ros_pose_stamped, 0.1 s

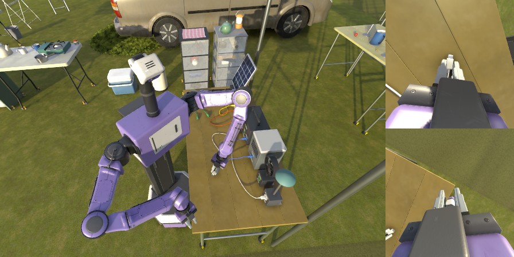R 454 -172 115, 37 -2 -93, -7 -100 -1, 24. L 323 174 18, -4 -39 -92, -98 -15 10, 17. Base. Camera 677 -330 1154, -48 45 -75, 72 69 -4
right_pose: {position: {x: 0.4535, y: -0.1719, z: 0.1152}, orientation: {x: 0.981, y: -0.036, z: 0.190, w: 0.004}}
right_gripper: {position: 0.0240}
left_pose: {position: {x: 0.3233, y: 0.1742, z: 0.0180}, orientation: {x: 0.748, y: -0.633, z: 0.111, w: 0.163}}
left_gripper: {position: 0.0171}
base: {forward: 0.0000, left: 0.0000, turn_left: 0.000}

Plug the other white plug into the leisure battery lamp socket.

right_pose: {position: {x: 0.4540, y: -0.1715, z: 0.1155}, orientation: {x: 0.981, y: -0.036, z: 0.190, w: 0.004}}
left_pose: {position: {x: 0.3196, y: 0.1759, z: 0.0165}, orientation: {x: 0.746, y: -0.638, z: 0.144, w: 0.126}}
base: {forward: -0.0001, left: 0.0000, turn_left: 0.000}
